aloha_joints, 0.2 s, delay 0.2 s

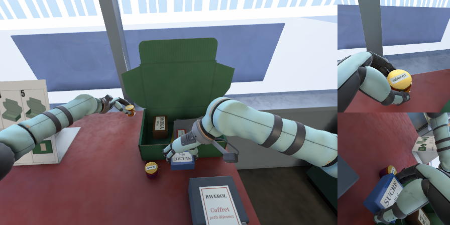R joints 84 42 -58 102 111 -74 -9, 491 24 882, 15 3 -99, -17 99 0, 66, tips 13 -1 105, 18 77 105, 3 78 106. L joints 76 59 -64 57 119 -31 38, 755 289 854, 22 -69 -69, -95 -30 0, 34, tips 13 -12 104, 18 -58 105, 3 -59 105. Torso joints 154. Base. Head 8 24. Camera 218 14 1277, 78 13 -62, 13 -99 -3
[1.325, 1.038, -1.114, 0.995, 2.080, -0.540, 0.655, 0.42, 0.013, -0.012, 0.104, 0.018, -0.058, 0.105, 0.003, -0.059, 0.105, 1.469, 0.738, -1.015, 1.782, 1.932, -1.284, -0.156, 0.81, 0.013, -0.001, 0.105, 0.018, 0.077, 0.105, 0.003, 0.078, 0.106, 0.154, 0.000, 0.000, 0.000, 0.139, 0.420]

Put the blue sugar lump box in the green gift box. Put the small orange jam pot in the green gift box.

[1.299, 1.182, -1.126, 1.175, 2.052, -0.516, 0.734, 0.24, 0.014, -0.024, 0.103, 0.018, -0.053, 0.104, 0.003, -0.054, 0.104, 1.530, 0.772, -0.987, 1.762, 2.033, -1.336, -0.157, 0.63, 0.013, 0.009, 0.105, 0.018, 0.071, 0.106, 0.003, 0.073, 0.105, 0.154, 0.000, 0.000, 0.000, 0.139, 0.420]
